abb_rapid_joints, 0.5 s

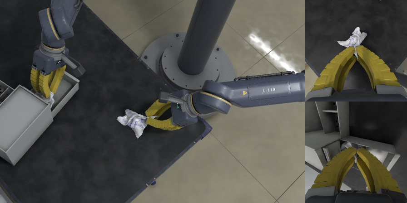R joints 55 4 -46 46 55 -76 133, 828 -66 41, 41 14 -90, -90 -11 -43, 0. L joints 47 45 -69 90 82 -46 -171, 660 214 35, 41 -50 -77, -67 -73 12, 0. Camera 1103 449 1115, -40 -22 -89, -68 73 12
T_ROB_R: MoveAbsJ [55.3,3.8,-46.1,46.4,54.9,-76.2,132.9], vmax, fine, tool0;
T_ROB_R: g_MoveTo 0.0;
T_ROB_L: MoveAbsJ [47.2,45.3,-68.6,89.6,82.2,-46.4,-171.4], vmax, fine, tool0;
T_ROB_L: g_MoveTo 0.0;

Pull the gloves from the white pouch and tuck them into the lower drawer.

T_ROB_R: MoveAbsJ [55.3,3.6,-46.2,45.6,54.5,-75.3,132.4], vmax, fine, tool0;
T_ROB_R: g_MoveTo 20.0;
T_ROB_L: MoveAbsJ [46.5,45.7,-68.6,89.7,82.0,-45.7,-172.0], vmax, fine, tool0;
